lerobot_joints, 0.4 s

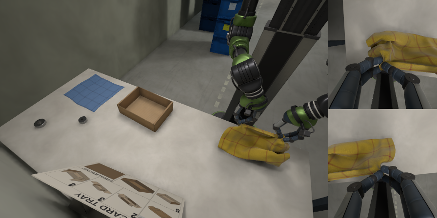R joints -18 0 100 38 -85 106, 452 -32 154, 5 1 -100, 5 -100 0, 0, tips 0 -7 146, 12 5 147, -12 4 147. L joints -6 -6 106 36 -88 104, 442 129 153, 5 5 -100, 12 -99 -4, 0, tips 0 6 143, 12 -8 145, -12 -8 145. Torso joints 792. Base. Camera 968 -90 693, -54 -37 -76, -56 83 -2
{"right_j1.pos": -17.9, "right_j2.pos": -0.2, "right_j3.pos": 99.6, "right_j4.pos": 37.9, "right_j5.pos": -85.4, "right_j6.pos": 105.8, "right_grip.pos": 0, "right_thumb_x.pos": 0.0, "right_thumb_y.pos": -6.6, "right_thumb_z.pos": 145.6, "right_index_x.pos": 11.5, "right_index_y.pos": 4.7, "right_index_z.pos": 147.0, "right_middle_x.pos": -11.5, "right_middle_y.pos": 4.1, "right_middle_z.pos": 147.1, "left_j1.pos": -5.6, "left_j2.pos": -5.8, "left_j3.pos": 105.9, "left_j4.pos": 35.8, "left_j5.pos": -88.1, "left_j6.pos": 104.1, "left_grip.pos": 0, "left_thumb_x.pos": 0.0, "left_thumb_y.pos": 6.2, "left_thumb_z.pos": 142.8, "left_index_x.pos": 11.5, "left_index_y.pos": -8.1, "left_index_z.pos": 145.1, "left_middle_x.pos": -11.5, "left_middle_y.pos": -7.8, "left_middle_z.pos": 145.1, "t1.pos": 791.6, "forward.pos": 0.0, "left.pos": 0.0, "turn_left.pos": 0.0}

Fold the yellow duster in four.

{"right_j1.pos": -15.9, "right_j2.pos": 1.7, "right_j3.pos": 104.0, "right_j4.pos": 38.2, "right_j5.pos": -91.4, "right_j6.pos": 109.0, "right_grip.pos": 0, "right_thumb_x.pos": 0.0, "right_thumb_y.pos": 7.8, "right_thumb_z.pos": 138.4, "right_index_x.pos": 11.5, "right_index_y.pos": -6.6, "right_index_z.pos": 141.5, "right_middle_x.pos": -11.5, "right_middle_y.pos": -7.1, "right_middle_z.pos": 141.6, "left_j1.pos": -6.5, "left_j2.pos": -2.2, "left_j3.pos": 108.9, "left_j4.pos": 36.1, "left_j5.pos": -94.4, "left_j6.pos": 107.5, "left_grip.pos": 0, "left_thumb_x.pos": 0.0, "left_thumb_y.pos": -1.0, "left_thumb_z.pos": 139.6, "left_index_x.pos": 11.5, "left_index_y.pos": -2.2, "left_index_z.pos": 142.6, "left_middle_x.pos": -11.5, "left_middle_y.pos": -2.4, "left_middle_z.pos": 142.6, "t1.pos": 791.6, "forward.pos": 0.1, "left.pos": 0.0, "turn_left.pos": 0.0}
